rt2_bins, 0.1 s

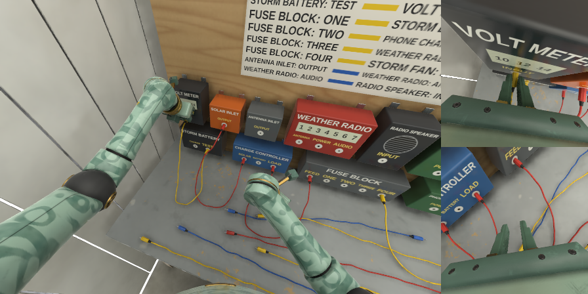R 406 -193 915, 38 -44 -82, -76 -65 0, 23. L 663 133 1048, 53 -17 -83, -32 -95 0, 11. Base. Head 0 47. Camera 115 0 1477, 68 0 -74, 0 -100 0

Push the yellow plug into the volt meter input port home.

0 128 128 128 128 128 128 201 128 128 128 128 127 128 201 128 128 128 128 128
